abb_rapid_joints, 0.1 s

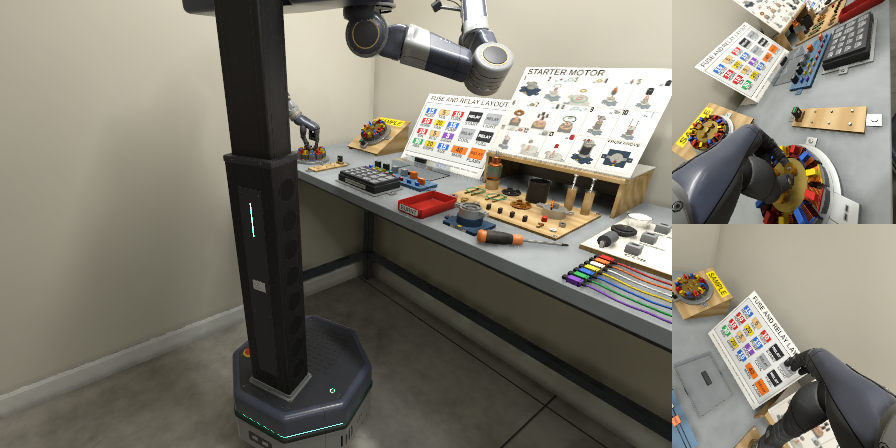R joints 73 77 -49 103 70 -98 17, 462 -373 1237, 0 0 -100, 100 0 0, 96, tips 15 -12 123, 21 106 124, 4 106 125, -13 107 122, -28 104 102. L joints -1 25 32 81 29 -105 -89, 471 231 922, 2 -6 -100, -38 92 -7, 1, tips 13 -35 124, 16 -58 125, 7 -45 63, -11 -43 56, -22 -42 51. Torso joints 701. Base. Camera -860 -659 1267, 79 46 -40, 50 -87 -1
T_ROB_R: MoveAbsJ [72.7,77.0,-48.6,102.9,70.4,-97.7,16.8], vmax, fine, tool0;
T_ROB_R: g_MoveTo 96.0;
T_ROB_R: Set_thumb [15.0,-12.0,123.1];
T_ROB_R: Set_index [21.1,105.6,124.2];
T_ROB_R: Set_middle [4.0,106.3,125.3];
T_ROB_R: Set_ring [-12.5,106.7,121.6];
T_ROB_R: Set_little [-28.1,104.4,102.2];
T_ROB_L: MoveAbsJ [-0.8,24.8,32.4,80.7,28.7,-105.0,-89.4], vmax, fine, tool0;
T_ROB_L: g_MoveTo 1.2;
T_ROB_L: Set_thumb [12.8,-35.4,123.7];
T_ROB_L: Set_index [15.8,-58.5,124.6];
T_ROB_L: Set_middle [6.8,-44.7,62.7];
T_ROB_L: Set_ring [-10.5,-43.1,56.2];
T_ROB_L: Set_little [-22.1,-41.8,51.3];
Set_torso [700.6];
Set_base [0.0,0.0,0.0];

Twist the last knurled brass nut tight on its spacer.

T_ROB_L: MoveAbsJ [-2.0,22.9,33.6,83.1,29.7,-103.0,-86.1], vmax, fine, tool0;
T_ROB_L: g_MoveTo 0.0;
T_ROB_L: Set_thumb [12.8,-34.4,123.7];
T_ROB_L: Set_index [15.8,-59.5,124.6];
T_ROB_L: Set_middle [6.7,-44.8,62.7];
T_ROB_L: Set_ring [-10.2,-42.8,56.3];
T_ROB_L: Set_little [-21.7,-41.7,51.1];
Set_base [0.0,-0.1,0.0];
